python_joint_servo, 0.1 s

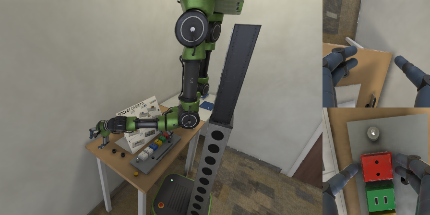R joints -67 -12 84 -40 -83 -99, 232 -49 843, -12 -29 -95, -97 22 5, 61, tips 0 -39 145, 12 39 146, -12 39 146. L joints 21 -13 95 46 -19 123, 520 355 962, 48 14 -87, 87 -1 48, 62, tips 0 40 145, 12 -39 146, -12 -39 147. Torso joints 834. Base. Camera -80 851 1568, 34 -82 -46, -91 -41 6
right.servo_j([-1.167, -0.204, 1.458, -0.696, -1.449, -1.722])
right.gripper.move(0.061)
right.move_thumb(0.000, -0.039, 0.145)
right.move_index(0.012, 0.039, 0.146)
right.move_middle(-0.012, 0.039, 0.146)
left.servo_j([0.365, -0.222, 1.666, 0.799, -0.340, 2.139])
left.gripper.move(0.062)
left.move_thumb(0.000, 0.040, 0.145)
left.move_index(0.012, -0.039, 0.146)
left.move_middle(-0.012, -0.039, 0.147)
torso.move(0.834)
base.move(0.000, 0.000, 0.000)

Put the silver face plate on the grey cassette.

right.servo_j([-1.167, -0.224, 1.527, -0.693, -1.487, -1.754])
right.move_thumb(0.000, -0.040, 0.145)
right.move_middle(-0.012, 0.040, 0.146)
left.move_index(0.012, -0.040, 0.146)
left.move_middle(-0.012, -0.040, 0.147)
